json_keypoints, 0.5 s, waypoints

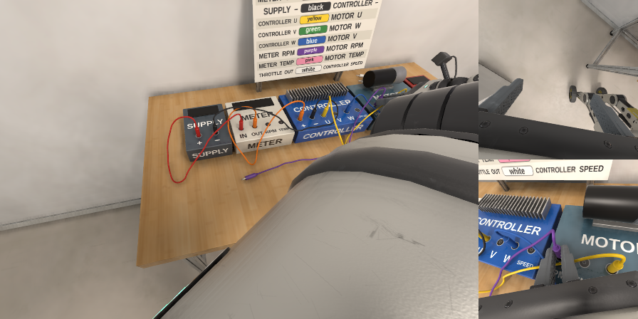R 162 -724 87, 77 -7 -63, -9 -100 0, 11. L 294 429 216, 20 -3 -98, -15 -99 0, 110. Base. Head -43 54. Camera 93 -49 479, 43 -40 -81, -68 -73 0
{"right": {"points": [69.5, -715.5, 162.9, 163.2, -708.5, 86.7, 160.6, -739.0, 86.9]}, "left": {"points": [270.4, 432.8, 333.7, 284.3, 364.7, 216.2, 303.4, 493.3, 215.8]}, "base": [0.0, 0.0, 0.000], "head": [-0.745, 0.949]}

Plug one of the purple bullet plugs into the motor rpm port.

{"right": {"points": [69.7, -715.6, 148.1, 162.7, -713.7, 71.6, 161.0, -733.7, 71.7]}, "left": {"points": [270.7, 432.4, 333.7, 284.6, 364.2, 216.3, 303.7, 492.8, 215.9]}}
